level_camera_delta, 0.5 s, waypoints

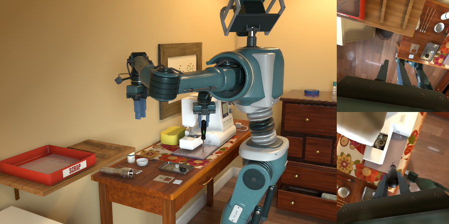R 175 436 1709, 1 96 27, 100 -2 3, 25. L -112 287 1285, 0 100 1, 48 -1 88, 24. Base. Camera 1382, 0 21 98, 100 2 0

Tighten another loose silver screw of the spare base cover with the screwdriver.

R502503500501622534475 L500500501500500500501 B500500500
